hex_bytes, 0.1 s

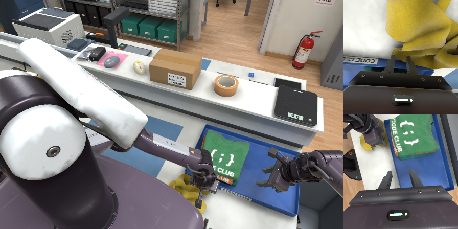R 326 779 437, -32 88 36, 55 -14 83, 48. L 134 950 489, 13 94 32, -92 0 40, 30. Base. Camera 975, -1 72 70, 100 1 0

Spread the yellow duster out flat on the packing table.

8008008008008008008F8810804814800800800B9E800800800
